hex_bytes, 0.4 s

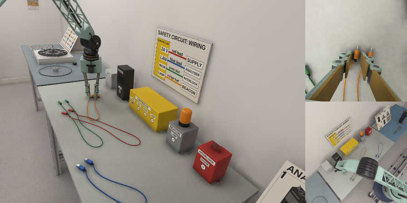R -325 602 1181, -1 100 3, 98 0 21, 26. Base. Camera 626, 5 46 89, 99 -11 0

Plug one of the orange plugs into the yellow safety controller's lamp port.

8007FE7F9800800800FFD800800800
